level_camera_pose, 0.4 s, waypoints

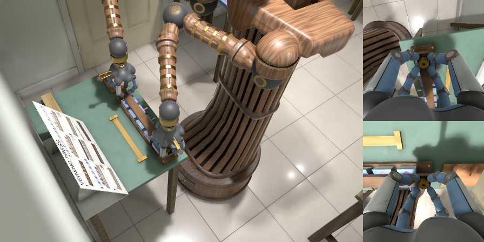R -217 1296 1053, 0 100 0, 19 0 98, 35, tips 0 -27 179, 28 0 178, 0 27 179, -28 -1 179. L 10 1296 728, 0 100 0, -32 0 -95, 38, tips 0 29 179, 29 0 179, 0 -28 179, -29 0 179. Camera 1383, 5 83 56, 100 -6 0
R446824513500600500519500598035t500500500i500500500m500500500r500500500 L502824432500600500468500405038t500500500i500500500m500500500r500500500

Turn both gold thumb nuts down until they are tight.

R446824513500600500492500600035m500499500r501500500 L502824432500600500469500405037i499500500
